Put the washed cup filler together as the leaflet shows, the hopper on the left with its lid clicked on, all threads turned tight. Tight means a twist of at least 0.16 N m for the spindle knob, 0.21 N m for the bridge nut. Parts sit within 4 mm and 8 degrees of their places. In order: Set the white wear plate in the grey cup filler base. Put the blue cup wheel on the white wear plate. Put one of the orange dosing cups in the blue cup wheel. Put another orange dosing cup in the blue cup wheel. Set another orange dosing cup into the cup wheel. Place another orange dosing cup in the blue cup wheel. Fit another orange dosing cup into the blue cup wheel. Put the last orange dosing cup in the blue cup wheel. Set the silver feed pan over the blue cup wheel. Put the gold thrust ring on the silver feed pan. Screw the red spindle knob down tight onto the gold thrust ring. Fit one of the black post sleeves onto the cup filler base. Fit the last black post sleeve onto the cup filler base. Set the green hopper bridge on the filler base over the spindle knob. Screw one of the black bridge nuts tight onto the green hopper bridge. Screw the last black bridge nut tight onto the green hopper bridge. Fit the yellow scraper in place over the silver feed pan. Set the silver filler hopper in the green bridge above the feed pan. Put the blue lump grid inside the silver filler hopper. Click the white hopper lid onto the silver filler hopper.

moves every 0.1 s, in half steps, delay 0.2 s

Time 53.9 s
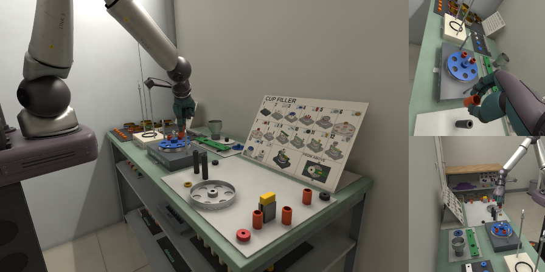C515 R476545464498600499498501600016t515529625i524560625m506559626r490543556l478542551e436433391

R418520626501454501500
R421534624501456501500
R430554607501460501500
R442572587501468501500
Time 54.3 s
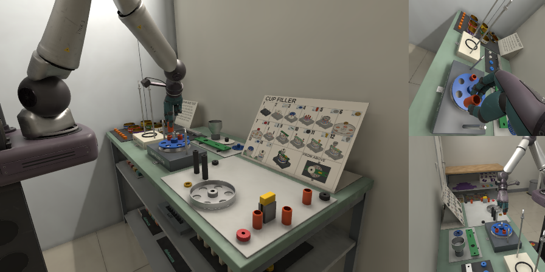C515 R463546485498600499472500596016t516529625i524560625m507559626r490543556l478542551e444435402

R459576558503478500500
R476568533501488499500
R488546514501494499500
R496524504
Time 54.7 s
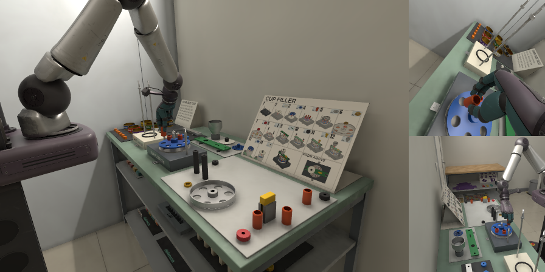C515 R454555499497600499455500589016t516529625i524560625m507559626r490543556l478542551e455444416

hold
hold
hold
hold
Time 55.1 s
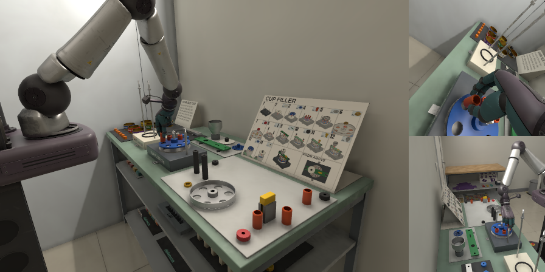C515 R451562502497600499451500587016t516529625i524560625m507559626r490543556l478542551e458449419

hold
R500498497
R500498494
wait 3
R497500497502500496500
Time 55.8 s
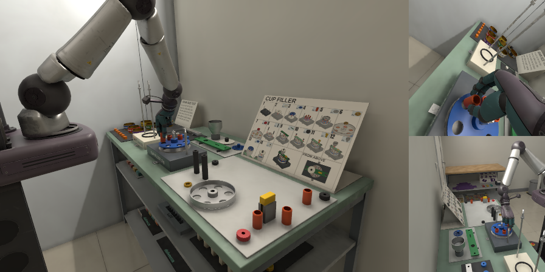C515 R452562502497600499452499587016t516529625i524560625m507559626r490543556l478542551e458449418

R497502494503500489500t500514496i499495499
R497508494
R497516494
R499522499
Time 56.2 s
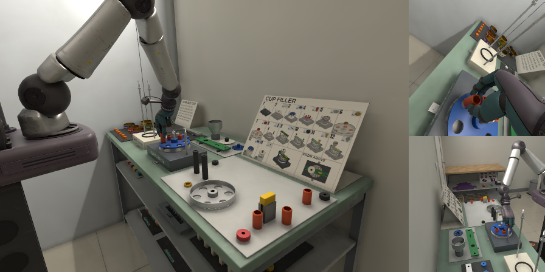C515 R452563501501600500452500588016t516529625i524560625m507559626r490543556l478542551e458448418

R499526499
R499526499
R499522499
R499514499
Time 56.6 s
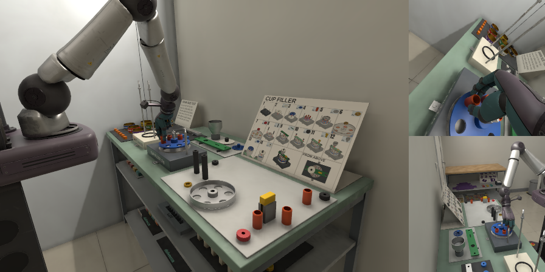C515 R452566501502600501452501587016t516529625i524560626m507559626r490543556l478542551e459450418

hold
hold
hold
Rt500507498i500497499m499495498
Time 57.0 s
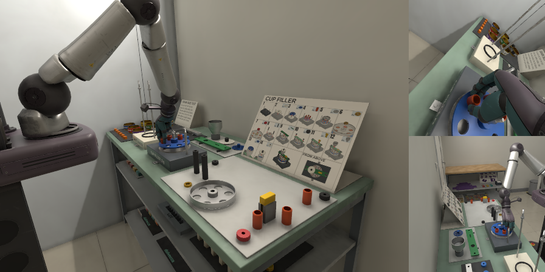C515 R452569501502600501452501587016t516529625i524560626m507559626r490543556l478542551e461452419

R499494499t500499500i500499500m500499500
R499480499t500498500i500502500m500502500
R500458497t500497500i500505500m501505500
R504430493500502500500t500491500i501513500m500514500r500499502l500499501
R512408486500506500500t500488500i500515500m500516500r501497503l500500503e441436473
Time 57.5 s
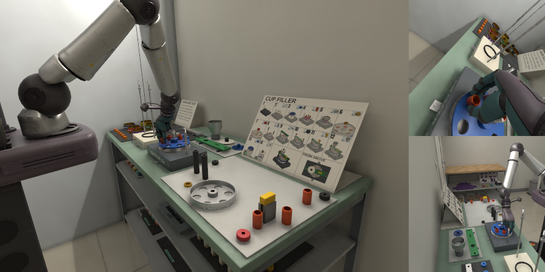C515 R452568501502600501452501587018t516527625i524560626m506560626r490543556l478542551e460451419

R531396468500516500500t500493500i499511500r500499505l500499504
R552396448500526500500m500504500r500499503l501497504
R576414429501536501500r500501505l501498505
R590434415501544501500r500499505
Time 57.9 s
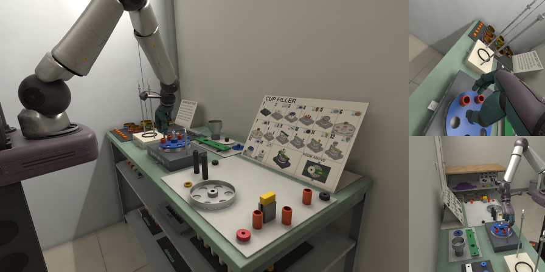C515 R454555500503600501454501589044t515516625i524576626m507576626r490541559l478541554e452442414

R599456407501548501500i500499500
R602472404501550501500r500500502l500500502
R603484403500550500500r500500501
R605494401500550500500
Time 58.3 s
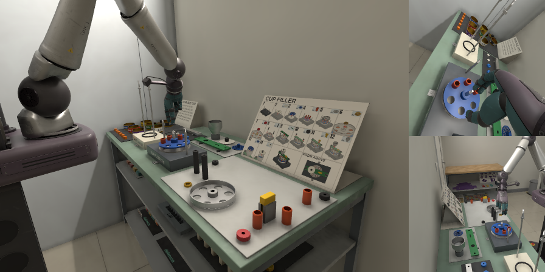C515 R467543487502600501475500597045t515517625i524577626m507576626r490540565l478539558e442434403

R603500400500550500500
R603506400500550500500
R603512400500552500500
R605516401500552500500
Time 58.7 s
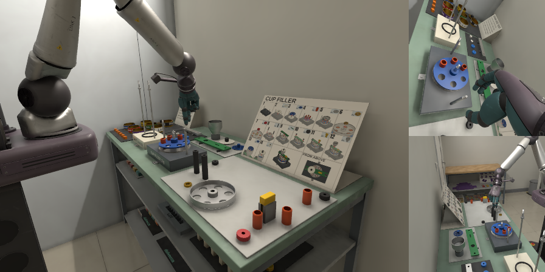C515 R484541472502600501503499600044t515517625i524576626m507576626r490540566l478539560e439433396

R605520401500552500500
R603524400500550500500
R603526400500550500500
R603528400500550500500
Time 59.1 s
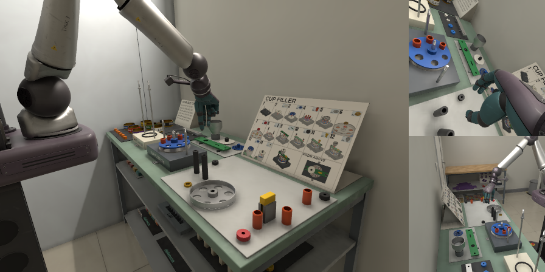C515 R501544456501600500531499595044t515517625i524576626m507576626r490540566l478539560e440435391

R605530401500552500500
R603532403500552500500
R603534403500552500500
R602538401500550500500
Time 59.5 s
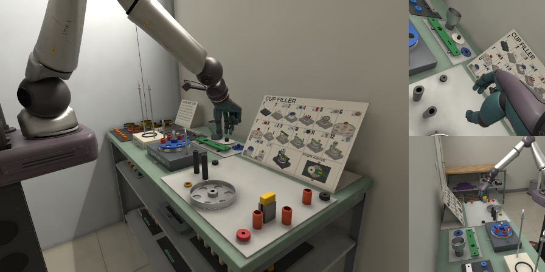C515 R518548440501600501557499582044t515517625i524576626m507576626r490540566l478539560e445439388

R602540401499550499500
R602540404499550499500
R600542405499550499500
R600544405500550500500e556554530
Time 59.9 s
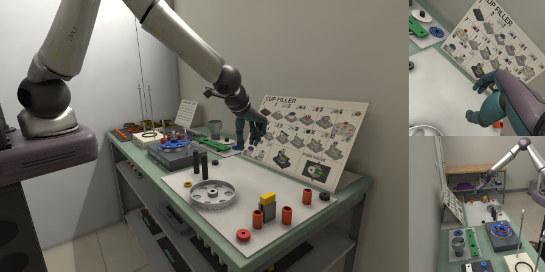C515 R535555425500600501578500563044t515517625i524576626m507576626r490540566l478539560e452445388

R600548405500550500500
R599550407499548499500
R592550414499546499500
R581550423499540499500
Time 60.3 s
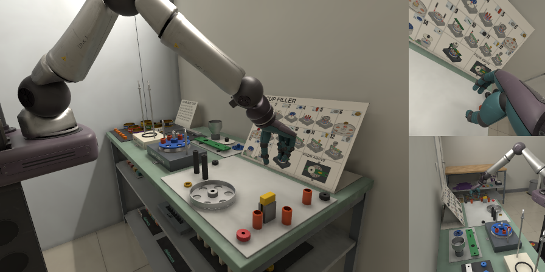C515 R552562409500600501592500539044t515517625i524576626m507576626r490540566l478539560e461454392

R560548444499530499500
R539544463499520499500
R519530482
hold
